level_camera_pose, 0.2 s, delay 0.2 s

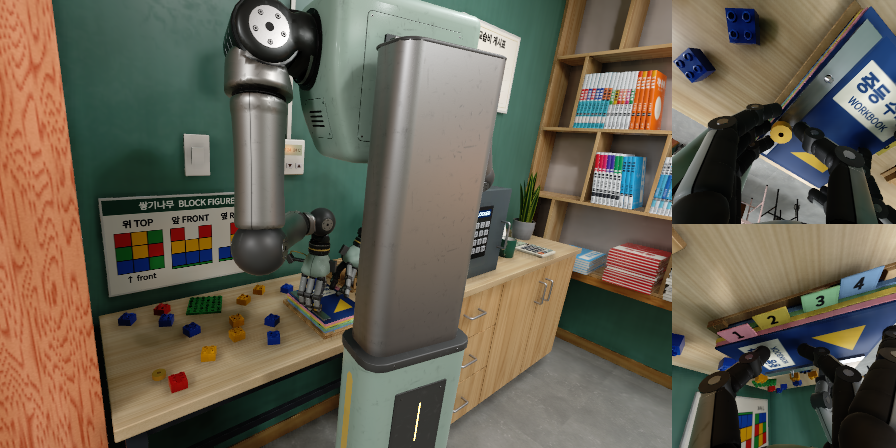R 34 476 998, -46 85 -25, 39 -6 -92, 31, tips 0 -25 144, 23 103 129, 0 24 147, -23 103 129. L -29 468 884, -2 100 -5, 35 6 93, 25, tips 0 20 144, 23 -11 144, 0 -23 147, -23 -18 146. Base. Camera 534, 2 26 97, 100 -7 0
R509619499454585475539494408031t500500500i500500500m500500500r500500500 L493617471498600495535506593025t500500500i500500500m500500500r500500500 B500500500

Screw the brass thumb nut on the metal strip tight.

R509620499455586474539493408033t500497501 L493617469503600495444506583035t500508500i500486503m500497500r500493501
